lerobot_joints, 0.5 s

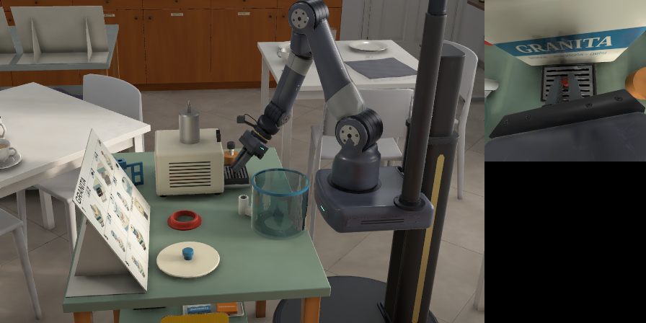R joints 44 37 122 95 32 -146, 408 -167 49, 62 15 -77, 24 -97 1, 14. Torso joints 422. Base. Camera 622 1689 951, -11 -90 -43, -99 12 1
{"j1.pos": 43.6, "j2.pos": 37.1, "j3.pos": 121.7, "j4.pos": 94.8, "j5.pos": 32.3, "j6.pos": -146.0, "grip.pos": 13, "t1.pos": 422.4, "forward.pos": 0.0, "left.pos": 0.0, "turn_left.pos": 0.0}

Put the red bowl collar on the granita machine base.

{"j1.pos": 43.6, "j2.pos": 33.9, "j3.pos": 121.7, "j4.pos": 89.8, "j5.pos": 32.2, "j6.pos": -140.0, "grip.pos": 25, "t1.pos": 422.5, "forward.pos": 0.1, "left.pos": 0.0, "turn_left.pos": 0.0}
